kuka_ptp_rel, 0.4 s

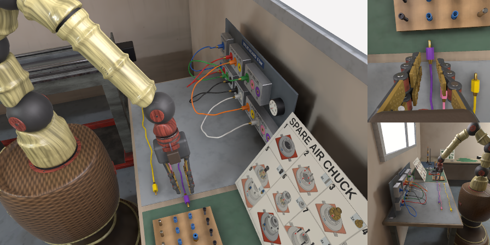R joints 39 -6 45 102 -16 29 77, 391 -334 818, 6 -21 -98, -98 20 -10, 26. Torso joints 89. Base. Camera 256 -801 1506, 24 71 -66, 91 -40 -9

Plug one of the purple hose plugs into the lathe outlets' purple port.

PTP_REL {A1 0.01, A2 1.73, A3 1.82, A4 -0.75, A5 -1.48, A6 -2.56, A7 1.69}
GRIP(21.5)
